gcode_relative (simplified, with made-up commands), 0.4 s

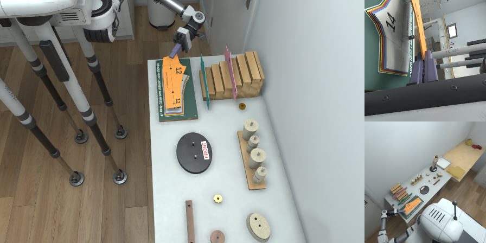R 509 24 79, -58 -80 -18, -17 -9 98, 1. Base. Camera 463 -881 1010, 5 52 -85, 100 -9 1

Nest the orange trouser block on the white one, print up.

G91 G1 X3.8 Y1.7 Z-10.1 A0.0 B0.0 C0.0 S0.0
